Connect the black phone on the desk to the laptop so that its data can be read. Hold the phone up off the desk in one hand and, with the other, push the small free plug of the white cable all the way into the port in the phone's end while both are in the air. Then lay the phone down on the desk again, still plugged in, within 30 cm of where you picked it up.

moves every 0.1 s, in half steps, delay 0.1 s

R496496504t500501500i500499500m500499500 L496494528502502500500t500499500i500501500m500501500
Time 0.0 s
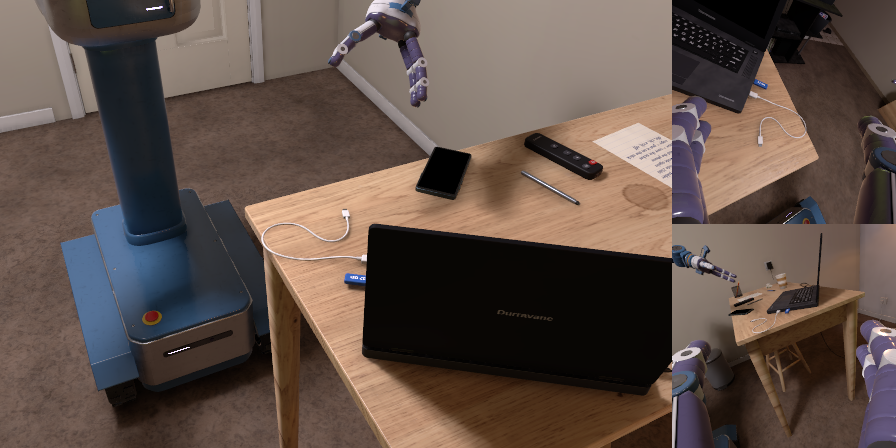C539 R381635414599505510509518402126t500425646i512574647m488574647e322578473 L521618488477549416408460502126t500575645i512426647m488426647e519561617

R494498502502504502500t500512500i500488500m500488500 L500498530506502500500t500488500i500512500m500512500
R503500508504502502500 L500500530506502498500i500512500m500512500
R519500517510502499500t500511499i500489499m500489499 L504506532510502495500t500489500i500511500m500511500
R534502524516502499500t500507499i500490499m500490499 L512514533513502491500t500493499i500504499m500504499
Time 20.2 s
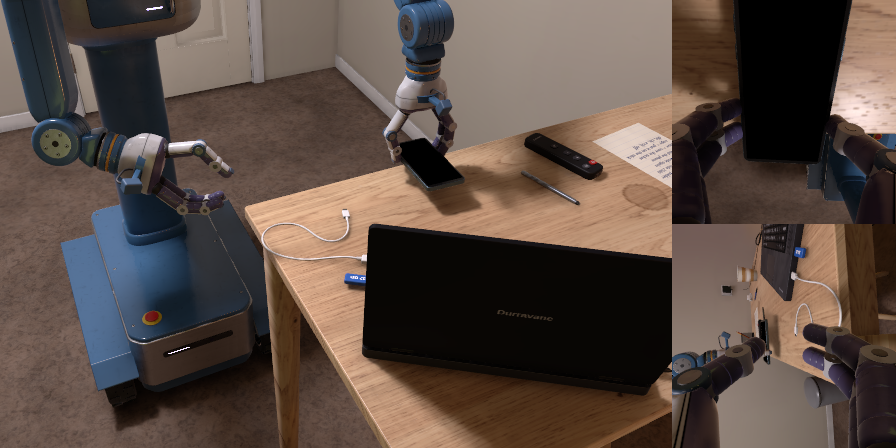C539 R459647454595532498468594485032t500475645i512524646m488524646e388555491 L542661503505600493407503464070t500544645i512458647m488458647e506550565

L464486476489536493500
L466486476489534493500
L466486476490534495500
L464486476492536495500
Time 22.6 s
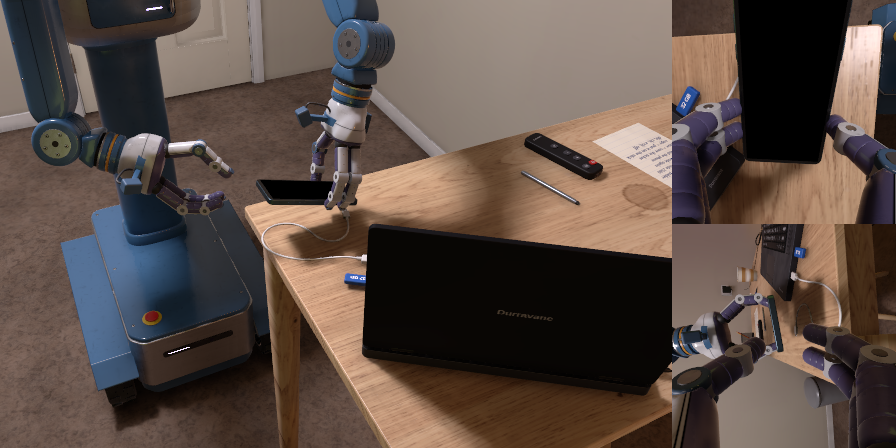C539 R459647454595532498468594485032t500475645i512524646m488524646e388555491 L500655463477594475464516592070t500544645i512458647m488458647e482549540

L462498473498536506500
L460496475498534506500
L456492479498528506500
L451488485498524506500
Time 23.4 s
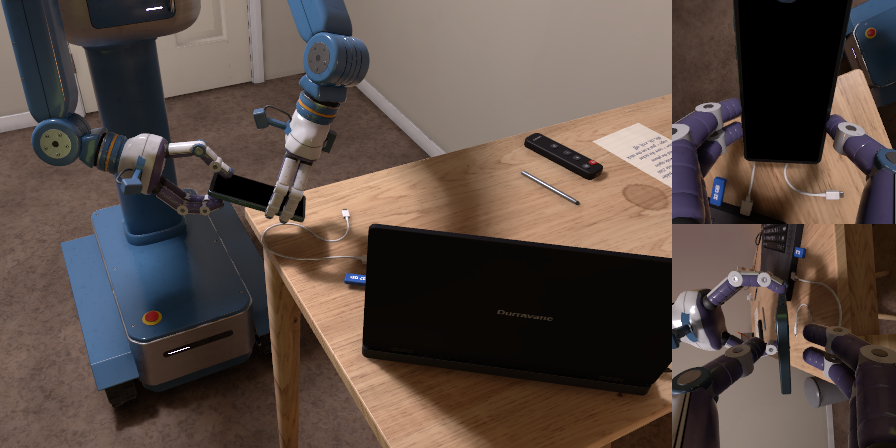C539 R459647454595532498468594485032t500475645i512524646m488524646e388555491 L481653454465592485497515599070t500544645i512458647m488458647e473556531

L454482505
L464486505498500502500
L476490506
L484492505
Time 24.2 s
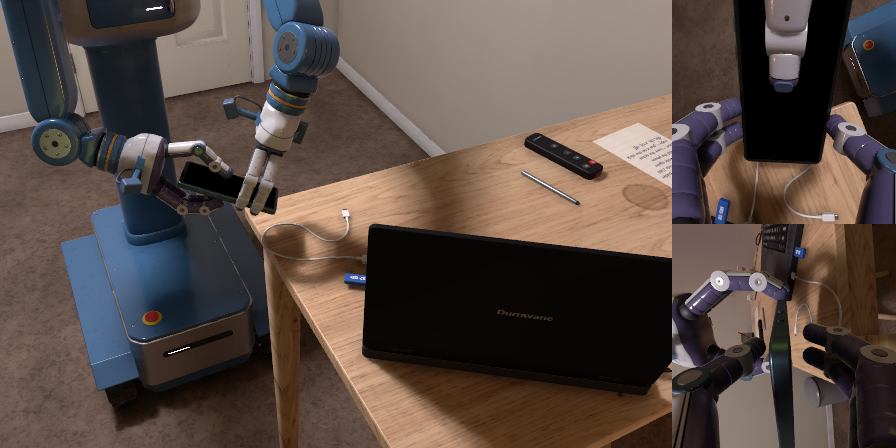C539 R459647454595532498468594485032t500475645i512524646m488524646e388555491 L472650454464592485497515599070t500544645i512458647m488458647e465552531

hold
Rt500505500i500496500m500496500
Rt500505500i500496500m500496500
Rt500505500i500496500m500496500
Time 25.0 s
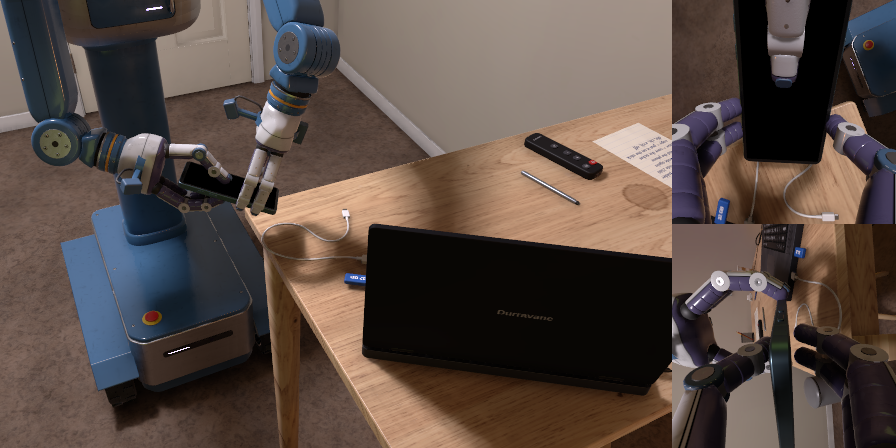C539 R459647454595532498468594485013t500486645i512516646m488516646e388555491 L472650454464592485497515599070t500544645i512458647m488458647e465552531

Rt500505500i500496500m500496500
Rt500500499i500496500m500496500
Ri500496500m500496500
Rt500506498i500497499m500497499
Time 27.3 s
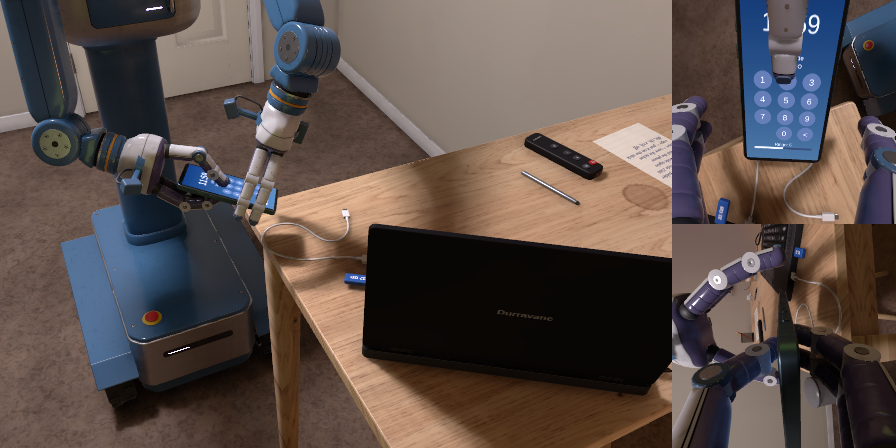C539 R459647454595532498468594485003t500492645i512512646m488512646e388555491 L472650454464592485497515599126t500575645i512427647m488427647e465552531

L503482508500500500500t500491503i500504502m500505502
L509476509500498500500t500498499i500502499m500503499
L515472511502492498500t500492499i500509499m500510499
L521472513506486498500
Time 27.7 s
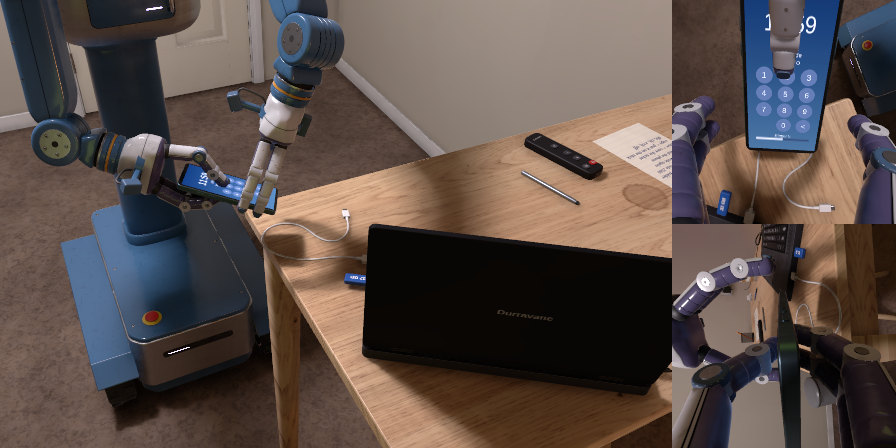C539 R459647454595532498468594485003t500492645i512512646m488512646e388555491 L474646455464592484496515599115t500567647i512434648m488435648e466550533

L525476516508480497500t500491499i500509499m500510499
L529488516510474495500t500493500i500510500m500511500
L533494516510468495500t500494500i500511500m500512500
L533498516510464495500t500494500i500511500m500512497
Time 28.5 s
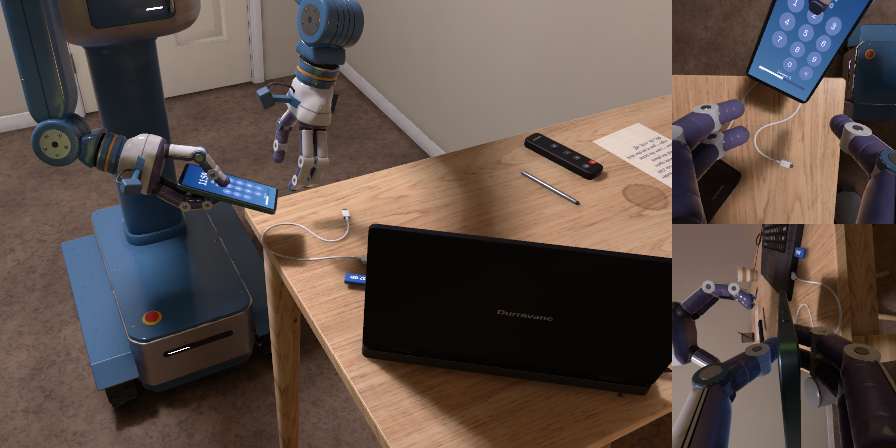C539 R459647454595531498469594486003t500492645i512511646m488512646e388555491 L488644460477596485455503589069t500549646i512461642m488465637e470546537

R498502504507500487500 L533500514510464493500t500491491i500510491m500510496
R498504504507500483500 L531502514508464493500t500490488i500510497m500506499
R498506504509500481500 L529504516508464493500t500488489i500506499m500505500
R498504504509500479500t500522488i500481491m500481491 L527508514508464493500t500490493i500505500m500505500
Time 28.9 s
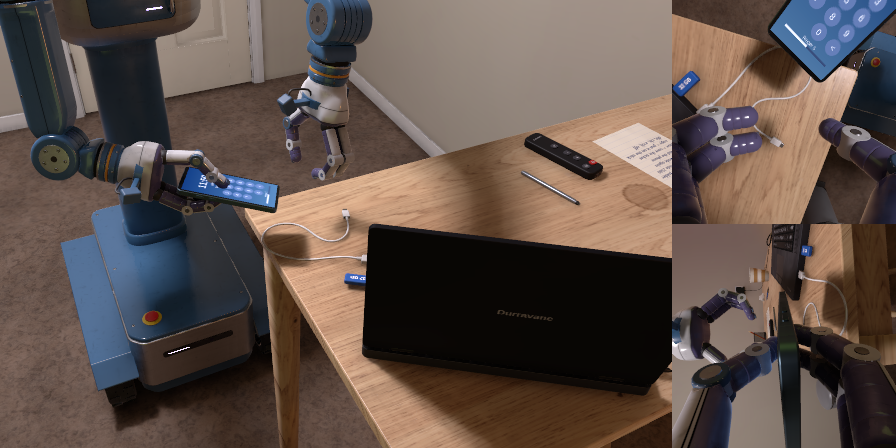C539 R459648454598522499478597490003t500492645i512512646m488512646e387559488 L495645462485598486434501575044t500536635i512474631m488475631e472545538

R498504504509500479500 L523514512508464493500t500493496i500505500
R498506504509500479500 L521520511508462493500t500495499
R498506504509500481500 L519526511508462493500t500495500
R498504504507500485500 L517530511508462493500t500494499i500501499m500502499
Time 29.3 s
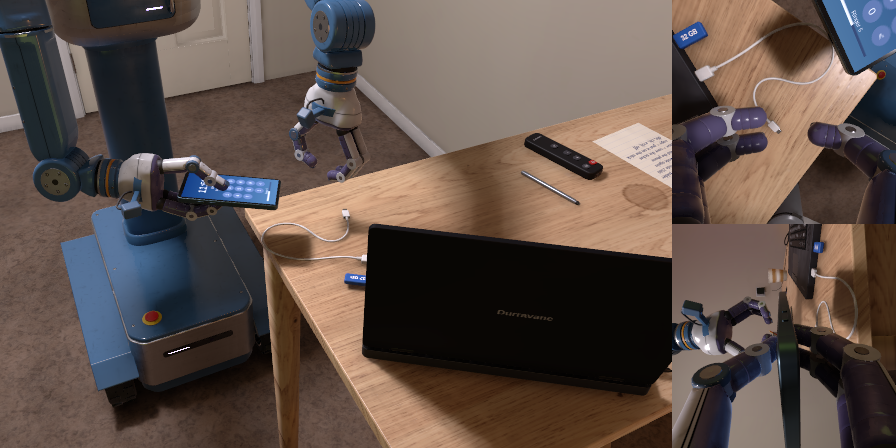C539 R459650454600508500492600496003t500492645i512511646m488512646e387567484 L501648464492599489417500556030t500527629i512479631m488480631e473546538

R498500504503500490500 L515532509508462493500t500490497i500505498m500506498
R498498504501500492500 L513532509508462493500t500499499i500502499m500502499
L513534509508462493500t500497499i500504499m500504499
L515534509506462494500t500502502i500498501m500497501
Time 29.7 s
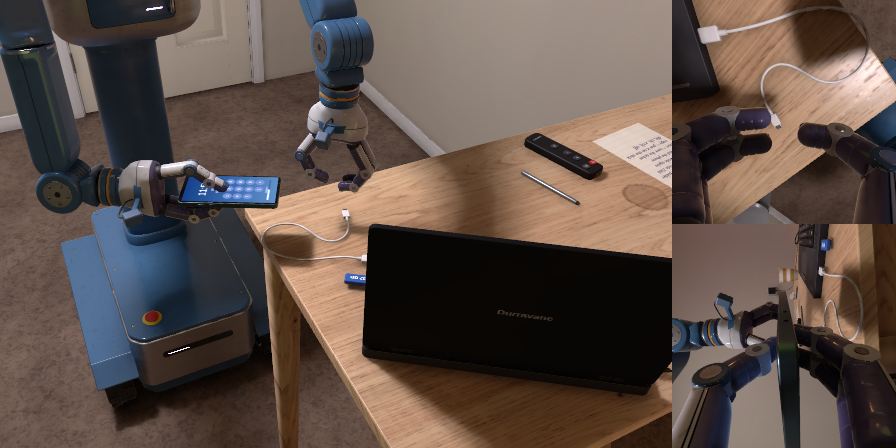C539 R459650454600501500499600499003t500492645i512511646m488512646e387572482 L504655465499600493405501531021t500520628i512482629m488483629e474550535

L515532509506462494500
L513532511506462494500
L511528509504468494500
L511524507504472494500
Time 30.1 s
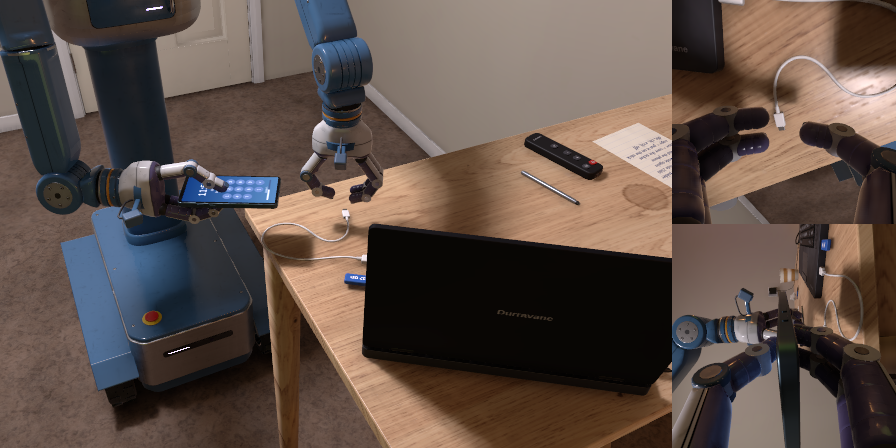C539 R459650454600501500499600499003t500492645i512511646m488512646e387572482 L508662466504600498400504505023t500521629i512481630m488481630e475556532

L507518508504480496500
L503512508502486496500
L500504506500492498500
hold
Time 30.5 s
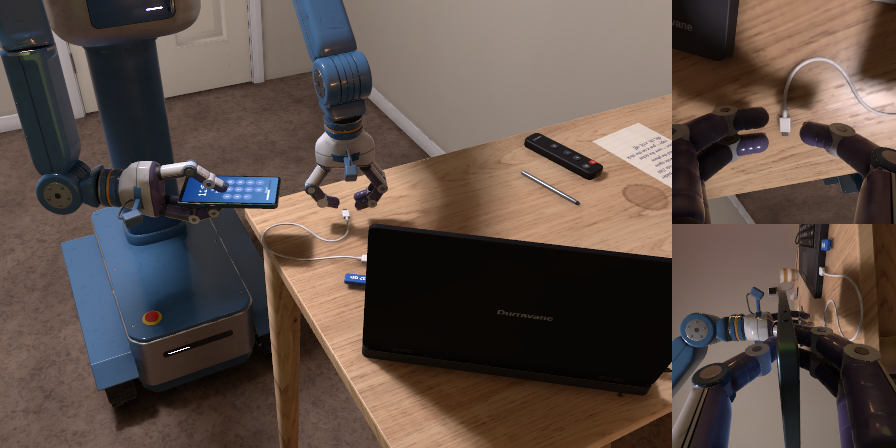C539 R459650454600501500499600499003t500492645i512511646m488512646e387572482 L510666467507600501401507492024t500521629i512480630m488480630e476559531

hold
hold
L498502504
L498506504500498500500
L498514504500494500500
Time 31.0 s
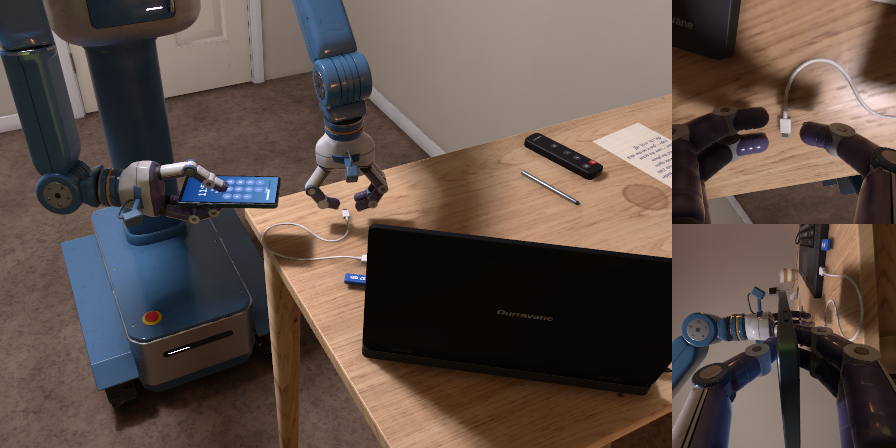C539 R459650454600501500499600499003t500492645i512511646m488512646e387572482 L510667467507600501401507491024t500521629i512480630m488480630e476560531

L498518504500492500500
L500522504500494500500
L500524504500494500500
L498520504
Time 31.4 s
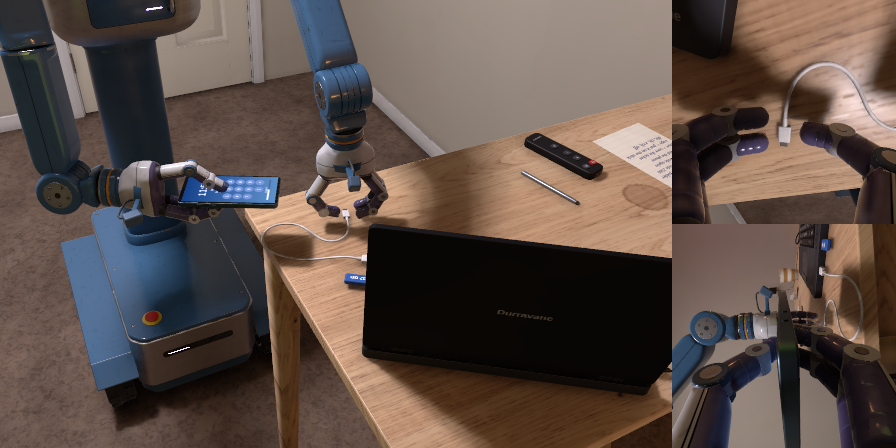C539 R459650454600501500499600499003t500492645i512511646m488512646e387572482 L510671467507600501401507486024t500521629i512480630m488480630e477563529

L498516504
L498510504498500498500
L498506504
L496504506
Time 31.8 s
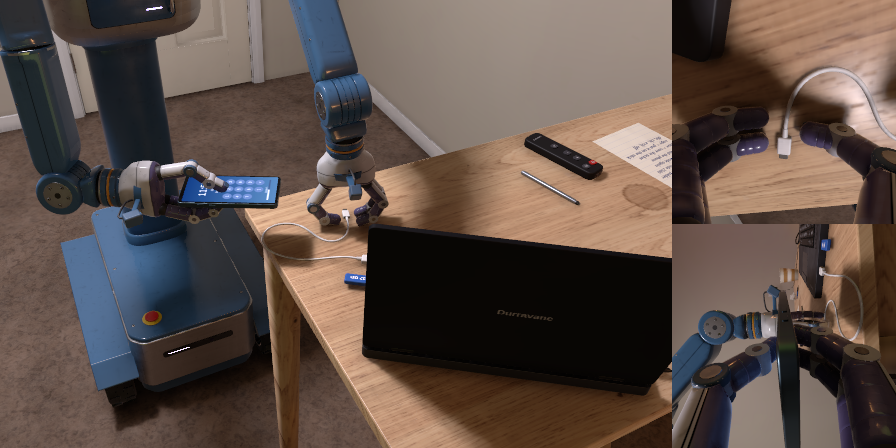C539 R459650454600501500499600499003t500492645i512511646m488512646e387572482 L510675467507600501401507485024t500521629i512480630m488480630e477565528

hold
L498504506
Lt500495501i500504500m500505500
hold
Li500504500
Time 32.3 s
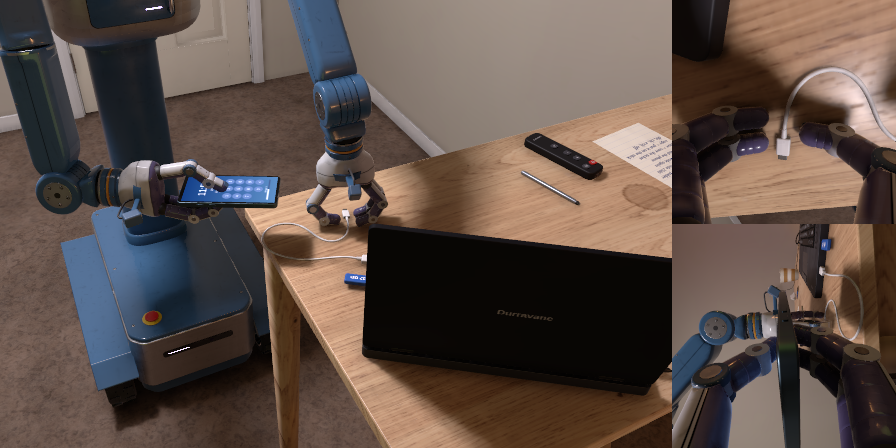C539 R459650454600501500499600499003t500492645i512511646m488512646e387572482 L510675467507600501401507485022t500520628i512481630m488481630e477566528

Lt500497501i500504500m500505500
Rt500521489 Li500504500m500505500
Lt500498501i500504500m500505500
Lt500498501i500505500m500505500
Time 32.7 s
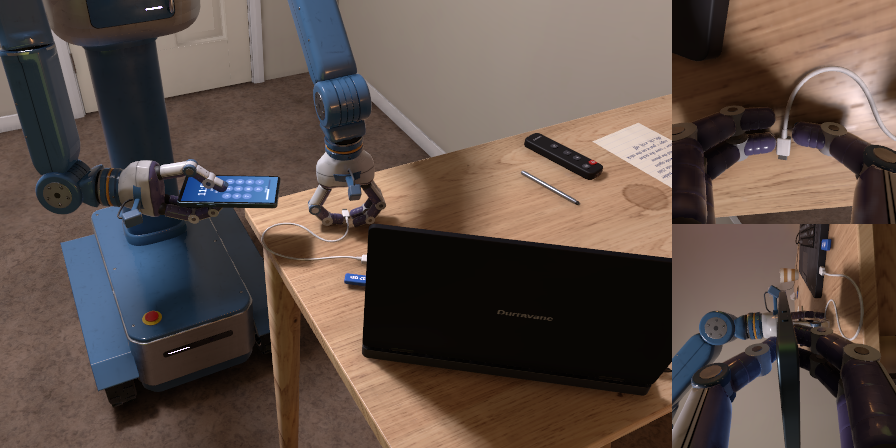C539 R459650454600501500499600499003t500492645i512511646m488512646e387572482 L510675467507600501401507485011t500515628i512486630m488487630e477566528

Lt500497501i500504500m500505500
L498502504t500497501i500505500m500505500
Lt500497501i500505500m500499500
Lt500502501
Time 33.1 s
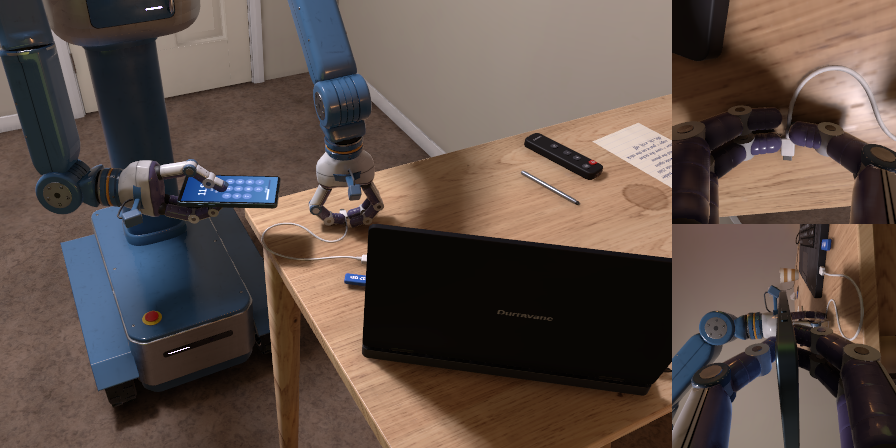C539 R459650454600501500499600499003t500492645i512511646m488512646e387572482 L510675467507600501401507485004t500512629i512491630m488491631e477566528

Li500505500m500499499
Li500505500
Li500505500
Lt500499501i500500499m500501500
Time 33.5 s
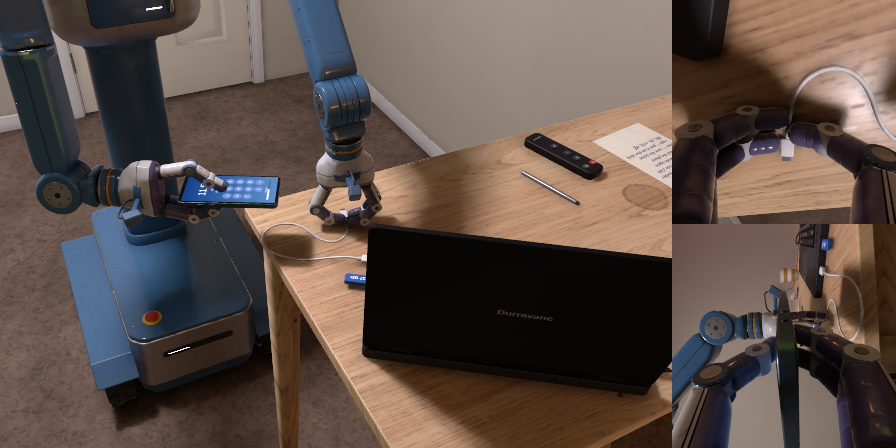C539 R459650454600501500499600499003t500492645i512511646m488512646e387572482 L510675467507600501401507485002t500512628i512496630m488490631e477566528

Lt500497500i500501499m500503499
hold
hold
hold
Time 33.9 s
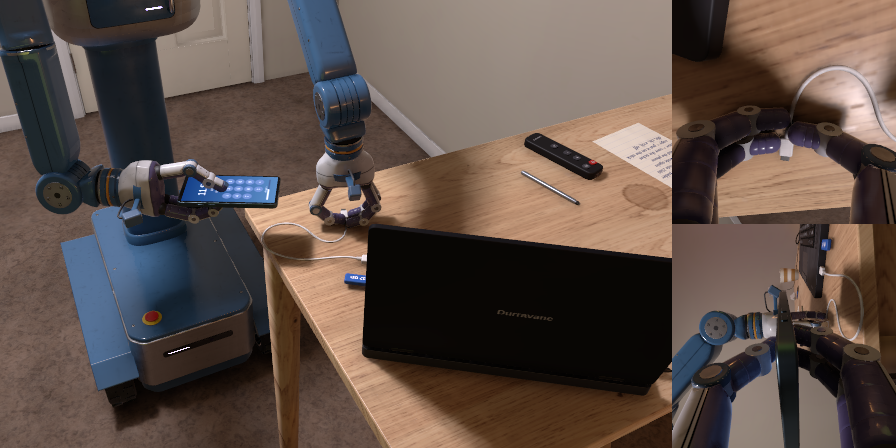C539 R459650454600501500499600499003t500492645i512511646m488512646e387572482 L510675467507600501401507485001t500512628i512496630m488491631e477566528

L498496506
L498490506
L498484504t500497499m500503499
L498478504i500503499
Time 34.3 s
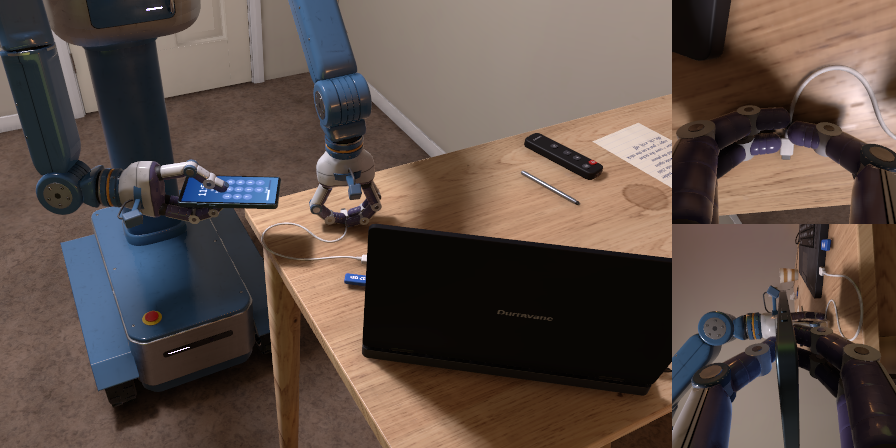C539 R459650454600501500499600499003t500492645i512511646m488512646e387572482 L510675467507600501401507485001t500512629i512496631m488491630e477565529

L496476504m500503499
L496478506
L496478504i500503498
L498478504t500496498
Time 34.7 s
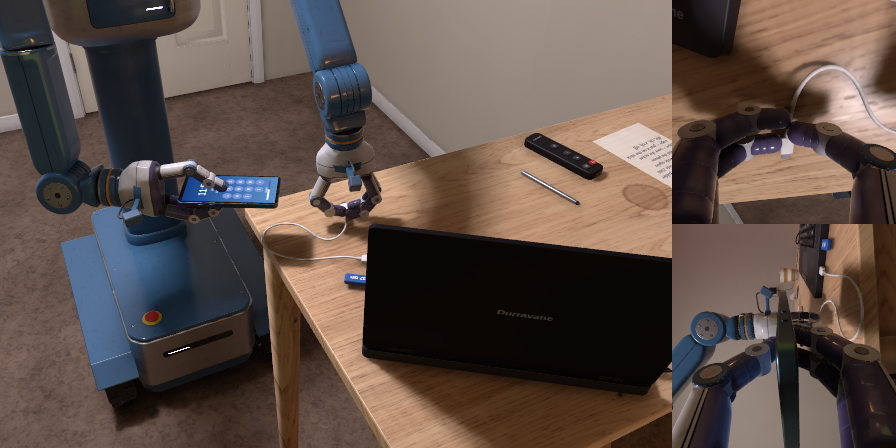C539 R459650454600501500499600499003t500492645i512511646m488512646e387572482 L510670467507600501401507485000t500511629i512497631m488491631e477563529

hold
hold
hold
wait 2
L496494504500496500500t500495498i500504498m500504498
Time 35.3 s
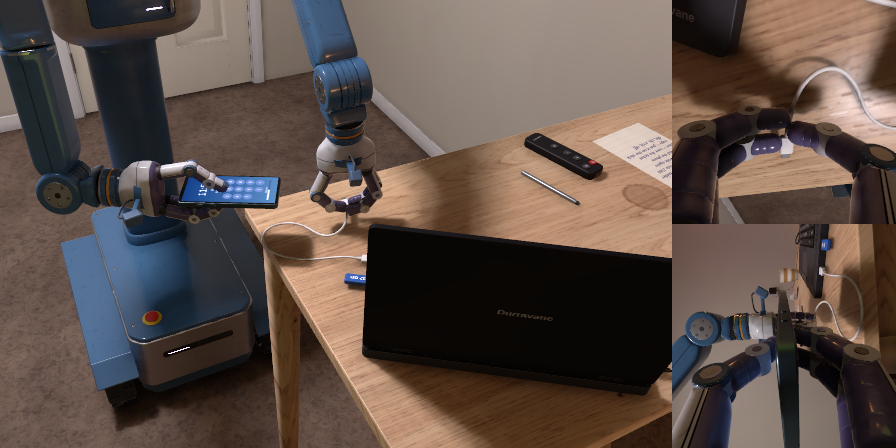C539 R459650454600501500499600499003t500492645i512511646m488512646e387572482 L510668467507600501401507485000t500511629i512497631m488491631e476561530

L496492502498492500500t500491495i500507496m500507496
L496488502496486502500m500508496
Ri500481490m500480490 L496484502496480502500t500490494i500508495m500509495
L496480500494472502500
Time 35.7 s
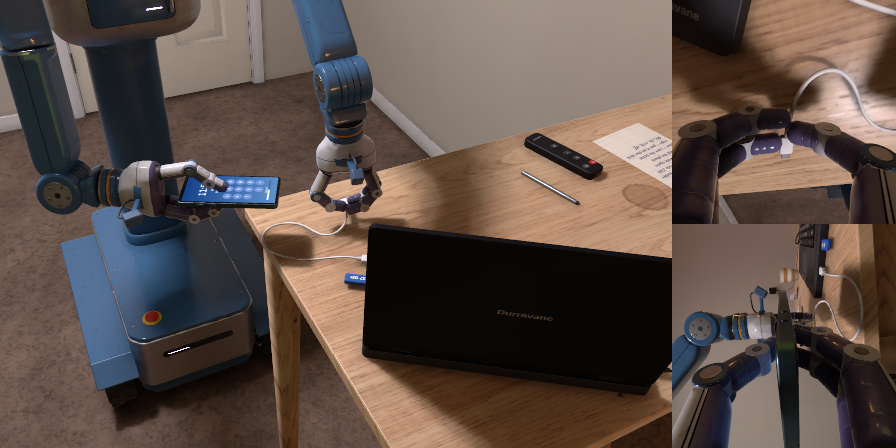C539 R459650454600501500499600499003t500492645i512511646m488512646e387572482 L510667466507600500402507480000t500511629i512497631m488491631e476560530

L494478500494466502500t500489493i500509494m500510495
L494474500492462503500
L494474500492462505500t500488493i500510494m500511494
L496474498492460505500t500488492i500510493
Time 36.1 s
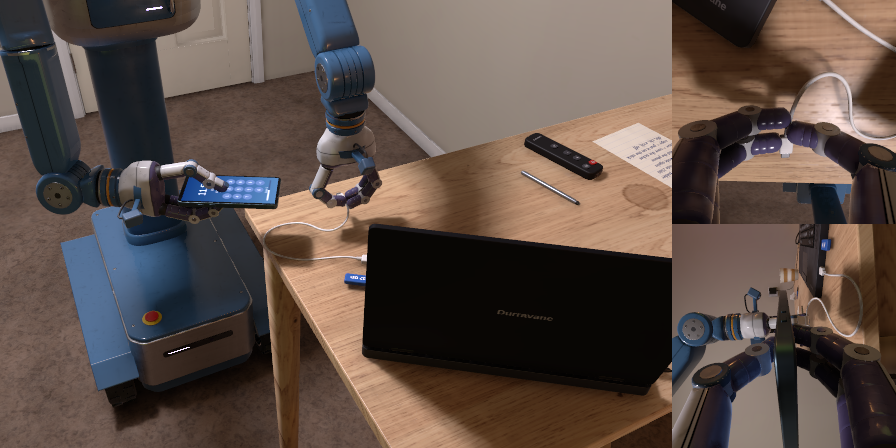C539 R459650454600501500499600499003t500491645i512511646m488511646e387572482 L509664466505600498409504458000t500511630i512497631m488491631e476558532

L494476498494462504500t500487492i500511493m500512493
L494474498494462504500t500487491
L494474498494462504500t500486491i500512492m500513493
L494476498494462506500t500486490m500513492
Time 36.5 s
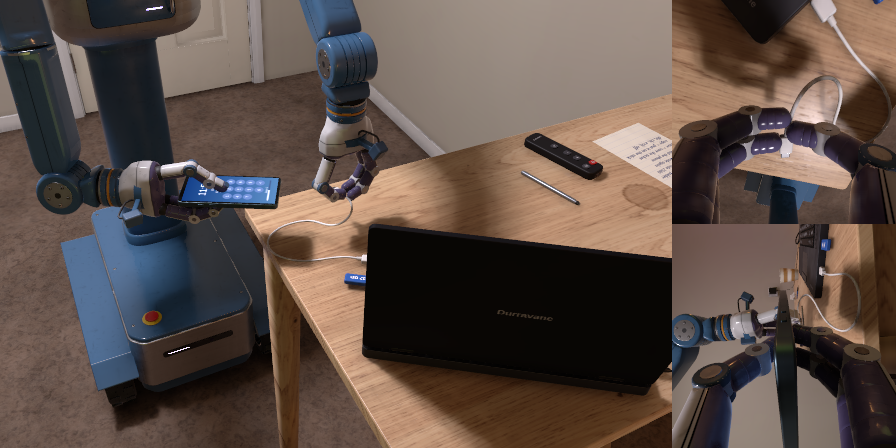C539 R459650454600501500499600499003t500491645i512511646m488511646e387572482 L509659464503600494424498435000t500510630i512497631m488491631e476555533

L492476497494462506500t500485490m500514492
L492478495494462506500t500485489i500513491
L489482493494460506500t500484489m500514491
L487486491494462506500
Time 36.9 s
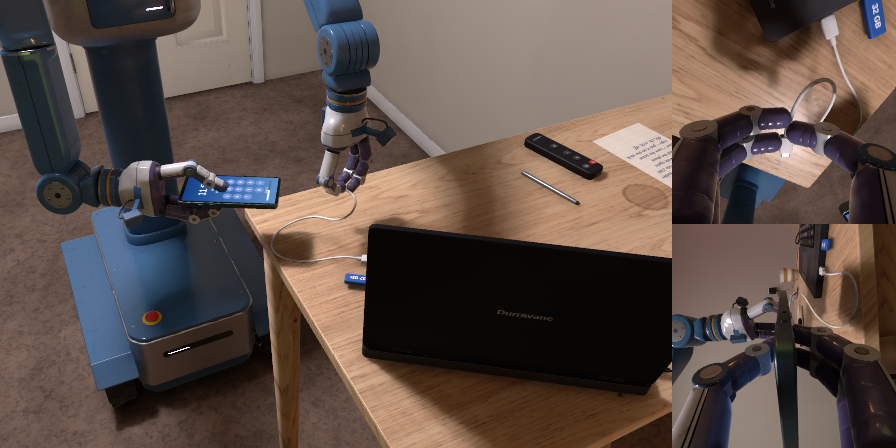C539 R459650454600501500499600499003t500491645i512511646m488511646e387572482 L508654463501600491445493417000t500510630i512497631m488491632e476552535

L485488487494462506500
L485488487494462506500m500515491
L485488487495462508500
L485488487495466508500
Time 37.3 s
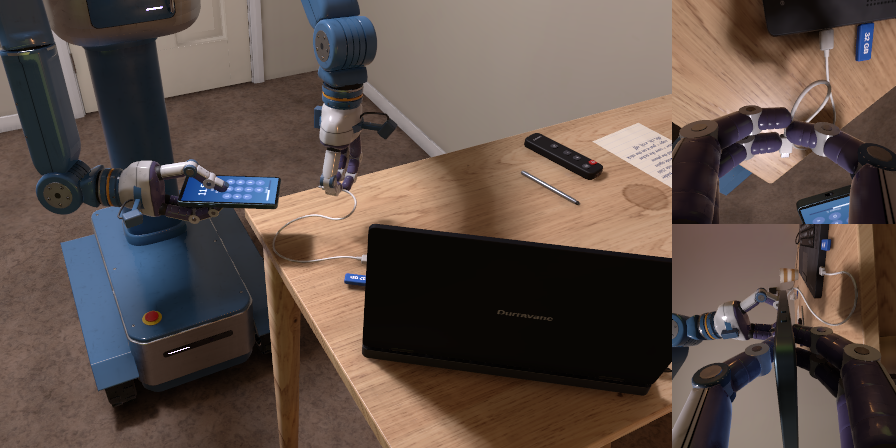C539 R459650454600501500499600499003t500491645i512511646m488511646e387572482 L505652459499599487470488405000t500510630i512497631m488491632e474552534

L481490487495468508500
L475492492496474506500
L472494494498480504500
L472496498498488502500
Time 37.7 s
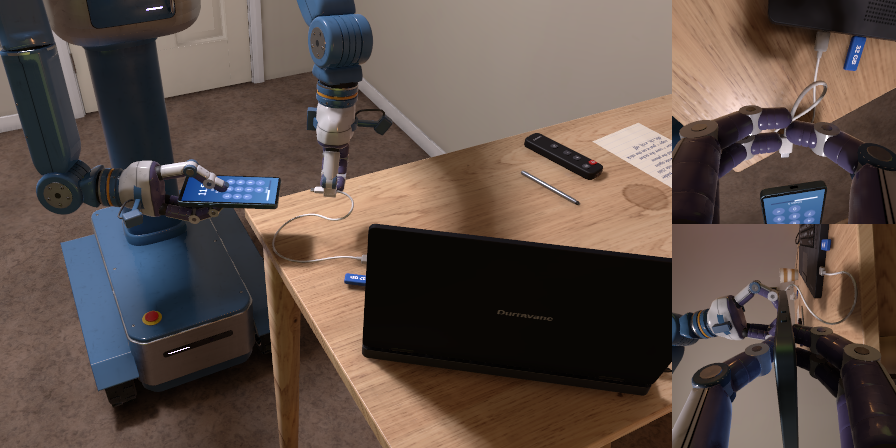C539 R459650454600501500499600499003t500491645i512511646m488511646e387572482 L502651456497599484493484402000t500510630i512497631m488491632e473552534

L472496502498492502500
L478496504
L484498505
hold
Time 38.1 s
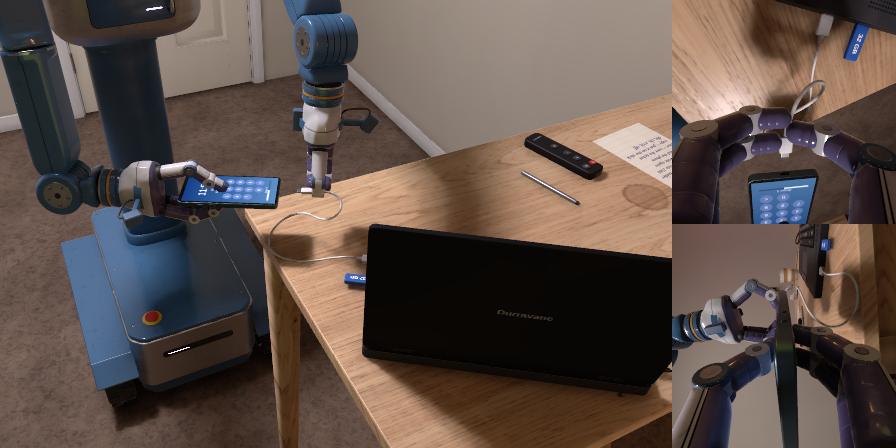C539 R459650454600501500499600499003t500491645i512511646m488511646e387572482 L497650455497599483500483401000t500510630i512497631m488491632e469550533

hold
hold
L494498504
L490498503500502502500
L486500503500502504500
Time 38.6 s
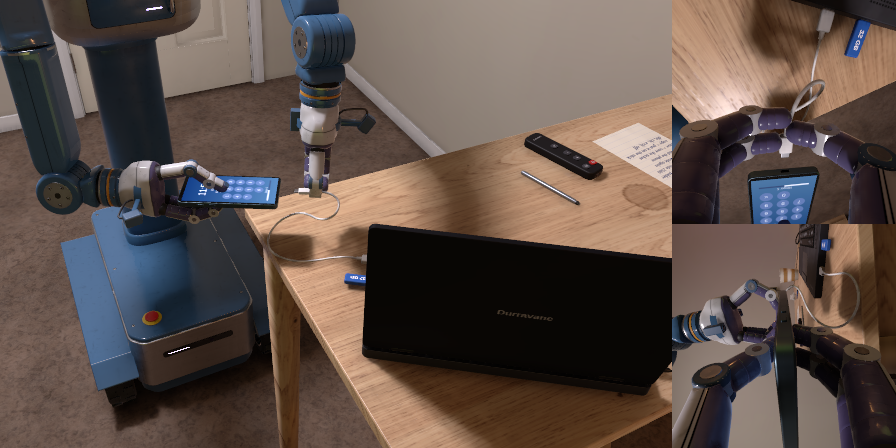C539 R459650454600501500499600499003t500491645i512511646m488511646e387572482 L497651455497599483500483401000t500510630i512497631m488491632e469550533

L484502503500502506500
L482502503502502506500
L480502501502500506500
L484500503500500506500
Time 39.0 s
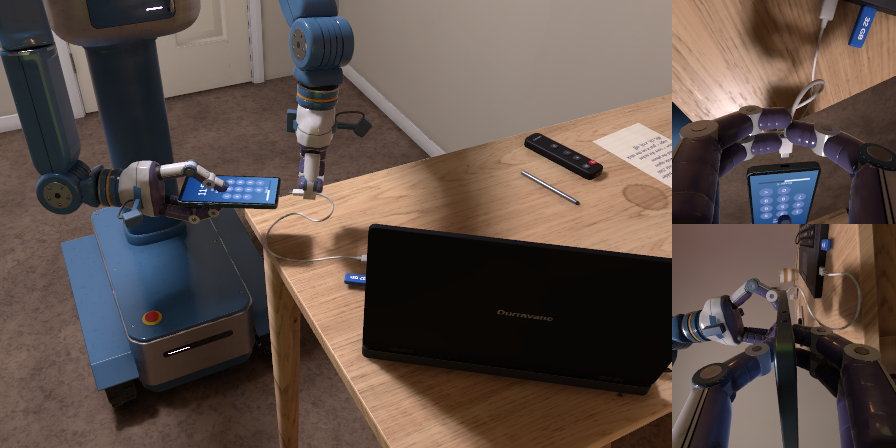C539 R459650454600501500499600499003t500491645i512511646m488511646e387572482 L494651455493599484499484401000t500510630i512497631m488491632e468551533

L488500503
hold
L494498504500500502500
hold
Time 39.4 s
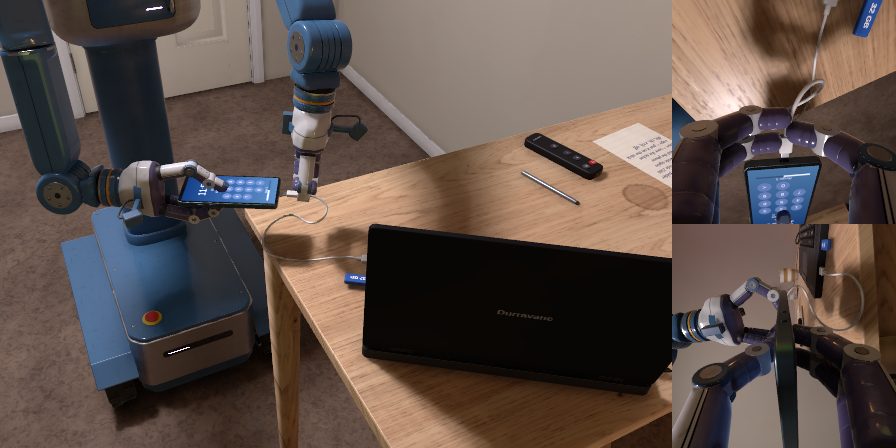C539 R459650454600501500499600499003t500491645i512511646m488511646e387572482 L492652454491598485499485401000t500510630i512497631m488491632e468552532

hold
L496496504
L494496504
L492496505
L490496505
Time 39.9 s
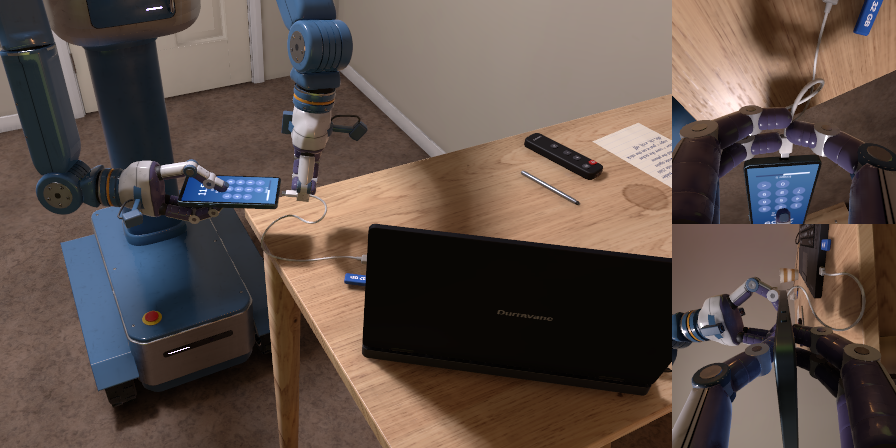C539 R459650454600501500499600499003t500491645i512511646m488511646e387572482 L492652454490598485500485401000t500510630i512497631m488491632e468552532

hold
L492498505
hold
L492498505
